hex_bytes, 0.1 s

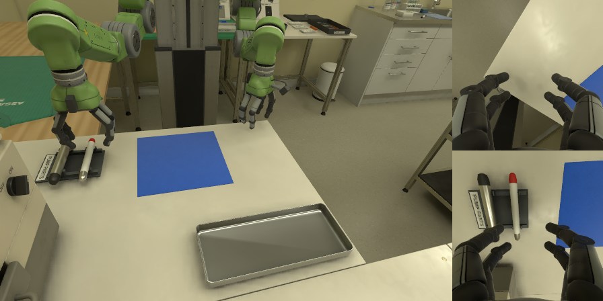R -306 404 521, 1 100 1, 97 -1 23, 68, tips 18 -46 147, 18 38 147, -18 38 147, -18 -38 147. L 128 446 736, 0 100 0, -63 0 -78, 70, tips 18 47 147, 18 -39 147, -18 -39 147, -18 39 147. Base. Camera 516, 4 63 78, 100 -7 0

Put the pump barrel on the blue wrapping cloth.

8477017DC80580680E8B580081E8008008008008008008008008008007FE8257DF80280071D9678007DC80080082C80080082C8008007D4800800800800
